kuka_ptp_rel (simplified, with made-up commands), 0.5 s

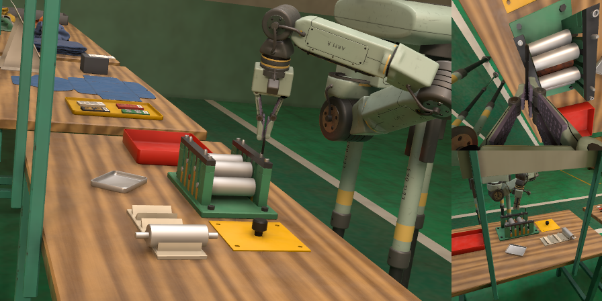R joints -95 109 59 128 46 97 -109, 492 84 165, -6 -17 -98, 91 -40 1, 3. Torso joints 618. Base. Camera 1219 1563 474, -39 -90 -22, -92 37 13

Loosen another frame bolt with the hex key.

PTP_REL {A1 6.63, A2 -3.05, A3 -1.10, A4 0.01, A5 0.61, A6 6.47, A7 20.23}
GRIP(0.0)
